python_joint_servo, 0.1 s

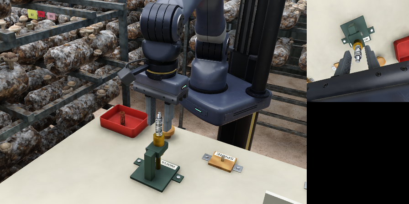R joints -36 41 61 0 78 -167, 499 316 145, 0 -1 -100, 39 -92 1, 34. Torso joints 478. Camera 790 758 492, -46 -74 -49, -85 52 1
arm.servo_j([-0.625, 0.719, 1.058, -0.006, 1.365, -2.912])
arm.gripper.move(0.034)
torso.move(0.478)

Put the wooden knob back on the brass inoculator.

arm.servo_j([-0.624, 0.700, 1.024, -0.006, 1.417, -2.913])
